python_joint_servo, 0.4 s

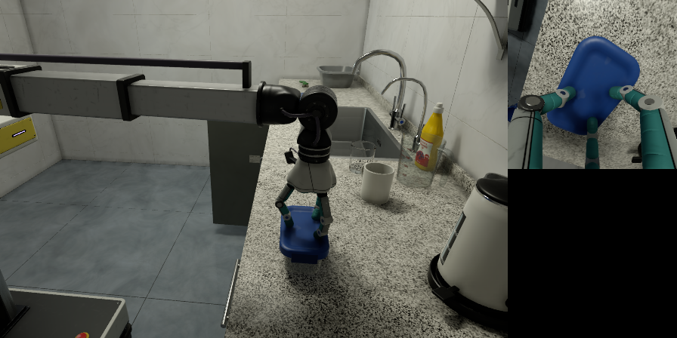R joints 6 234 234 0 -90 -6, 953 -97 909, 0 0 -100, 100 0 0, 58, tips 0 -37 147, 32 18 147, -32 18 146. Torso joints 675. Camera 900 -681 1305, -10 90 -43, 99 11 0
arm.servo_j([0.107, 0.234, 0.234, 0.000, -1.568, -0.109])
arm.gripper.move(0.058)
arm.move_thumb(0.000, -0.037, 0.147)
arm.move_index(0.032, 0.018, 0.147)
arm.move_middle(-0.032, 0.018, 0.146)
torso.move(0.675)

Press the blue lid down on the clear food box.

arm.servo_j([0.107, 0.234, 0.234, -0.001, -1.567, -0.108])
arm.move_thumb(0.000, -0.037, 0.146)
arm.move_index(0.032, 0.018, 0.146)
arm.move_middle(-0.032, 0.018, 0.147)
torso.move(0.706)
